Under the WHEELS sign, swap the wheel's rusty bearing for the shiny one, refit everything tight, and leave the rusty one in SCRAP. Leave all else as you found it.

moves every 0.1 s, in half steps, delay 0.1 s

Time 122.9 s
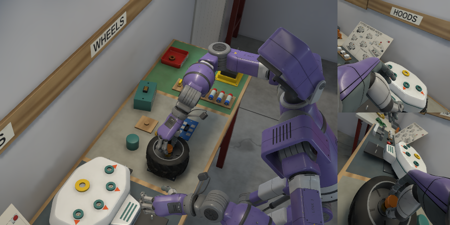C544 R517791502500600500422500438026t515526624i525566626m507567626r490543556e567742587 L504761430464557574590500544053t515487624i521419625m504419625r487419622e611750377

R500504502500616500500
R502502502502624500500
R500502502502628500500t503516496i497489497m499492497e463512396
R502504502502626498500e464478390
R502502502502624498500e468440391
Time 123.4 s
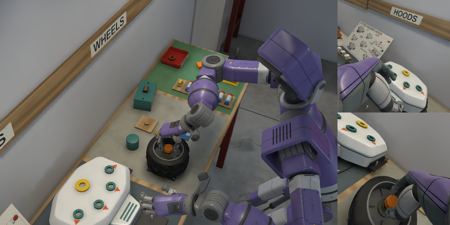C544 R517791502500600498412501547026t516525625i524566626m506565625r490543556e558744565 L504761430464557574590500544053t515487624i521419625m504419625r487419622e611750377

R502502502504624499500e478436390
R502500502502624500500e490458396
R502498502502626500500e499464403
R502496502502624500500e504462408
R502494500502600500500e507470428
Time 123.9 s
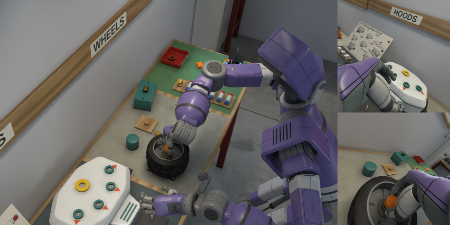C544 R517791503500600500490500600026t516524625i523565626m506564625r490543556e555734544 L504761430464557574590500544053t515487624i521419625m504419625r487419622e611750377

R500494500500550500500t501518495i499491497m500495498
hold
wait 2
R500500500500500500500
hold
hold
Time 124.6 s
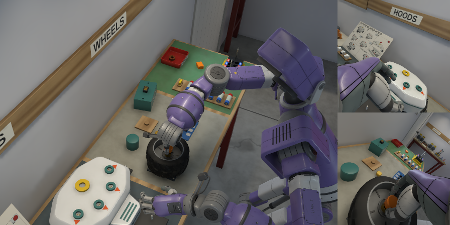C544 R517791502500600500523500597026t515524625i524565625m506565625r490543556e556731535 L504761430464557574590500544053t515487624i521419625m504419625r487419622e611750377

Rt500517496
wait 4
R500496500500498500500t500512497i499493498m500496498
R500494502500492500500t500504500i500498500m500499500
R500496502500476500500t500499500i500501500m500501500
R500496502500454500500t500499500i500501500m500501500e496496530
R500498500500420500500t500499500i500502500m500502500e495502556
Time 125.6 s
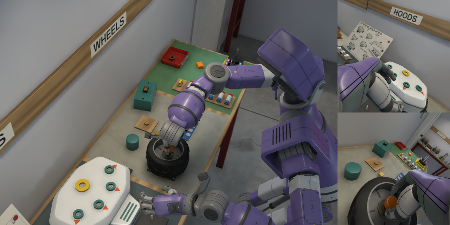C544 R517791503500600500513500599029t516522625i524566626m506566625r490543556e556730536 L504761430464557574590500544053t515487624i521419625m504419625r487419622e611750377

R500502500500390500500t500499500i500503500m500502500e496502578
R500502500500378500500t499497500i500506500m500505500r500499502e500496593
R500500498500372500500t499498499m500505500r500499505e506476596
R502502498500374500500r500497506
R502500500500374500500t500501500m501502500r500498506
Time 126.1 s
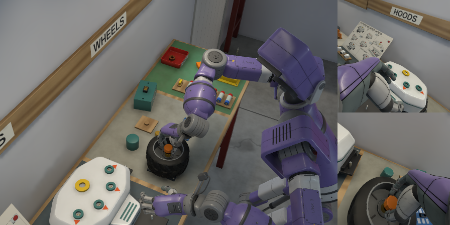C544 R517791502500600500418500557038t515519624i524573626m506572625r490541561e556727560 L504761430464557574590500544053t515487624i521419625m504419625r487419622e611751377

R502500500498372500500r500499505
R500502500498376498500
R500502500500380500500t500501500e537496590
R500502500500390500500r500500501
R500500500498402498500
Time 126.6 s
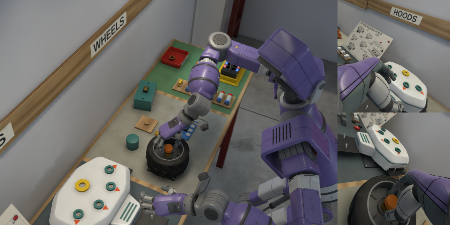C544 R518791502499600501411500455038t515520625i524573626m507573625r490540566e564726583 L504761430464557574590500544053t515487624i521419625m504419625r487419622e611750377

R498502500498414498500
R496500499498420500500
R498500500498424500500
R498500498498422500500e495560495
R498502498500420500500e490588483
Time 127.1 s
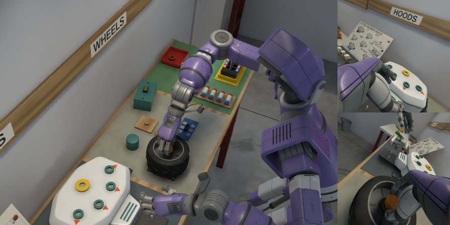C544 R517791502500600500463500407037t515520625i524573626m507573625r490540566e565731586 L504761430464557574590500544053t515487624i521419625m504419625r487419622e611750377

R500502500500418500500e485588462
R500502502500404500500
R500502500500396500500
R500502498500428500500
R500500498500470500500
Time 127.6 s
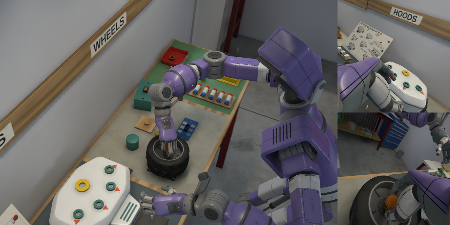C544 R517791502500600499537499407037t515520625i524573626m507573625r490540566e560745572 L504761430464557574590500544053t515487624i521419625m504419625r487419622e611750377

hold
hold
hold
hold
R498500500
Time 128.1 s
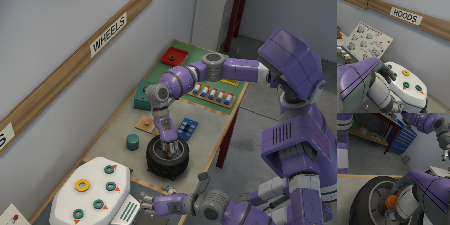C544 R517791502500600499539499408037t515520625i524573626m507573625r490540566e560744571 L504761430464557574590500544053t515487624i521419625m504419625r487419622e611750377

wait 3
Rt500506500i500494500m500495500
R500500500502502500500
Rt500506500i500493500m500495500
R500500500500502500500t500500499m500499500
R500500500500502500500t500508498i499495499m500497499r500500499
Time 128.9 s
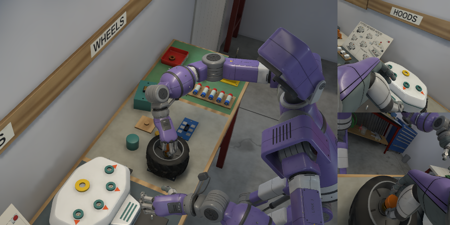C544 R517791502500600500539500408029t515525625i524568626m507569626r490540566e560744571 L504761430464557574590500544053t515487624i521419625m504419625r487419622e611750377

R500502500500504500500t501516496i498492498m499493498r500500497
R500500500500508500500
R500500500500516500500i499492498m500493498r500500497
R498500500500536500500r500500497
R498500500500558500500r500500497e519494553
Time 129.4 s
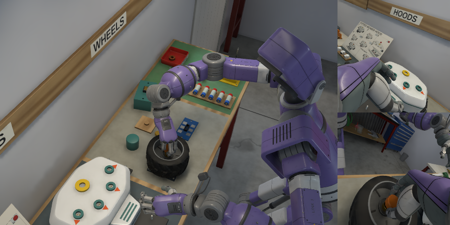C544 R517791502500600500533500406026t514526624i524567626m506568625r490540563e560744572 L504761430464557574590500544053t515487624i521419625m504419625r487419622e611750377

R500500502500578502500t502516496r500500497
R500500502500590502500t502518495i498491497m499493497r500501497
R498500502498594500500t503519495i498490497m499492497r500501497
R500500500498592500500t503520494i498489496m500491496
R500500500498590500500m500491497r500501498
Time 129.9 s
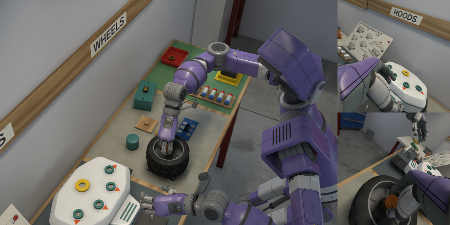C544 R517791502500600500460500408026t515526624i525567626m506567625r490541557e566739587 L504761430464557574590500544053t515487624i521419625m504419625r487419622e611751377

R500500500500592500500
R498500500500594500500r500501499
R498500500500600500500
R498500502498610500500
R498500502500620500500
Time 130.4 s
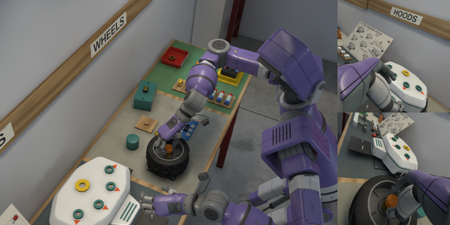C544 R517792502500600500405500468025t515527624i525567625m506567625r490542556e563739581 L504761430464557574590500544053t515487624i521419625m504419625r487419622e611751377

R498500502500624500500e465512401
R498500502500624500500e468498393
R500500502502622500500e472462389
R498500502502626500500e480456388
R498500502502626500500e491482398
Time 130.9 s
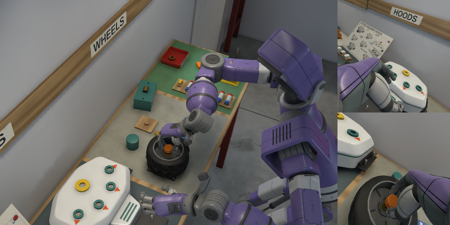C544 R517792502500600499426501568025t515526624i525566625m506567625r490542556e556735555 L504761430464557574590500544053t515487624i521419625m504419625r487419622e611750377

R499500504500626500500e497490403
R499500504500624498500e504474410
R500500502500610500500e506472420
R500498502500566500500
hold
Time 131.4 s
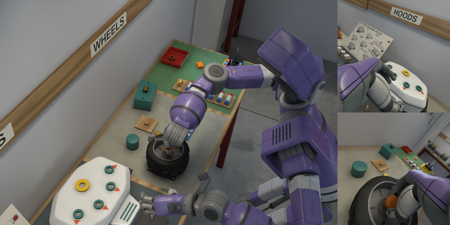C544 R517792502500600500519500598025t514526624i525566625m506566625r490542556e556732535 L504761430464557574590500544053t515487624i521419625m504419625r487419622e611750377

Rt504522494i498490498m500493497r500501500
R500500502500500500500
hold
hold
R500500502500498500500t503514497i498493498m500495498
R500500502500492500500t501503500i500498500m500499500
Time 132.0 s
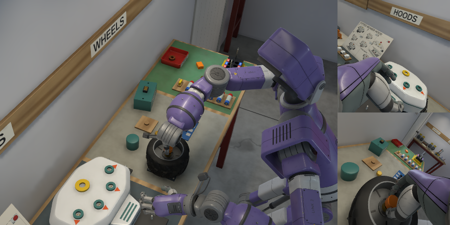C544 R517792502500600500523500597026t514525624i524566626m506567625r490543556e556732534 L504761430464557574590500544053t515487624i521419625m504419625r487419622e611750377

R500500502500476500500t500499500i500501500m500501500
R500500502500454500500t500499500i500502500m500502500e496496532
R500502502500424500500t500499500i500502500m500502500e493502552
R500502500498402498500t499499500i500503500m500503500e495502572
R500500500498390498500t499497499i500506500m500504500r500499502e499502587
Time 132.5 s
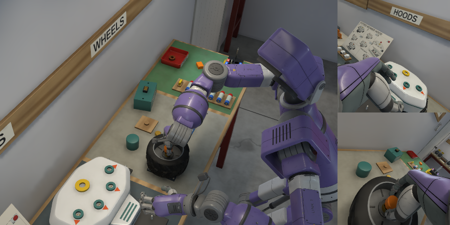C544 R517792502500600500473500596032t515522625i525568626m506569625r490543556e555731544 L504761430464557574590500544053t515487624i521419625m504419625r487419622e611751377

R500498500500390500500t500498499r500498506e503480583
R500500500500388502500r500497507
R500500500500386500500t500501500r500498506
R502500500500390498500i499500499r500499504
R500500500500388500500r500500503
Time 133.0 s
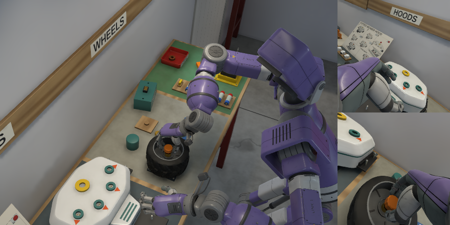C544 R517792502500600500405500531037t515520624i524573625m506572625r490540564e558727567 L504761430464557574590500544053t515487624i521419625m504419625r487419622e611751377

R500502500498388500500e532494591
R500502500498388500500
R500498500498396500500
R500502500500406498500
R498500500500414498500
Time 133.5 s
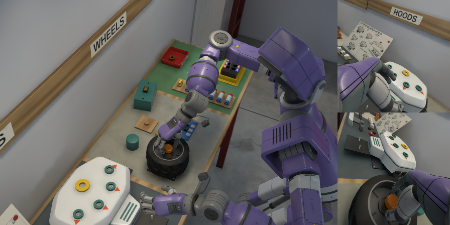C544 R518792502500600501419500442037t515521624i524573625m506572625r490540566e565726585 L504761430464557574590500544053t515487624i521419625m504419625r487419622e611750377

R496500499498418500500
R496498501498424500500
R498500500498422500500e495552495
R498500498500416500500e490580481
R500502498500408500500
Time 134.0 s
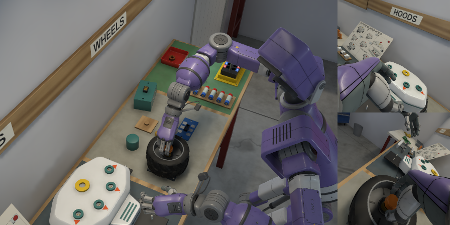C544 R517792502500600500476500403037t515521624i524573625m506572625r490540566e565736585 L504761430464557574590500544053t515487624i521419625m504419625r487419622e611750377

R500500500500400500500
R500500498500398500500
R500500498500430500500
R500500498500470500500
hold
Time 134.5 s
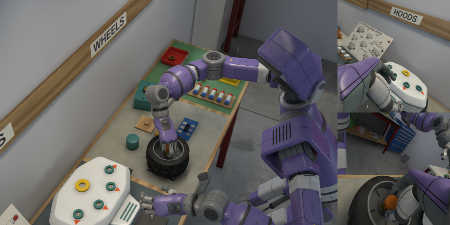C544 R517792502500600499540499408037t515521624i524573625m506572625r490540566e559743570 L504761430464557574590500544053t515487624i521419625m504419625r487419622e611750377

hold
Rt500502500i500499500m500498500
R500500500502502502500t500505500i500497500m500496500
Rm500496500
R500500502500502500500t500504500i500497500m500496500
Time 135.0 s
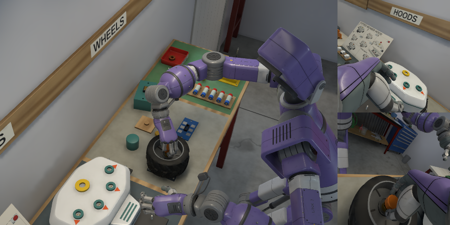C544 R517792502499600500539500408031t515524624i524571625m506569625r490540566e559742571 L504761430464557574590500544053t515487624i521419625m504419625r487419622e611750377

R500500500500502500500t500498500i500497500m500496500
R500500500500504500500i500497501m500501500
R500500500500508500500i500497501
R500502502500516500500i500496500
R500502502500536500500t501505499i500498499m500497499
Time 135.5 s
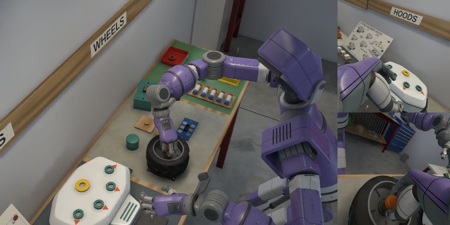C544 R517792502500600500533500406032t515522624i524568626m506570625r490540566e560743573 L504761430464557574590500544053t515487624i521419625m504419625r487419622e611750377

R500502502500558500500t501512497i499495498m500493498r500500498e518490551
R498500502500578500500t502519495i499492497m500491497r500500497
R498498502500588500500t502518495i498490497m500491497r500500497e523456557
R498498500498590500500r500500497
R500498500498586502500t501517496r500500497
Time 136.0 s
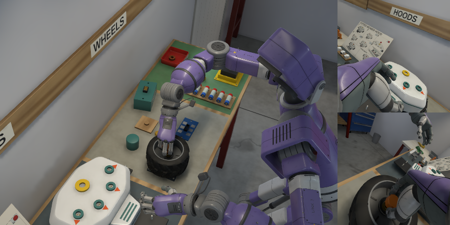C544 R517792502500600501469501405026t515526623i524567625m506567624r490540562e565735585 L504761430464557574590500544053t515487624i521419625m504419625r487419622e611751377

R500498500498580500500r500500497e508472513
R500500500500582500500r500500497e503512504
R498500502500592500500
R498500502500600500500r500501498
R498500502500610500500
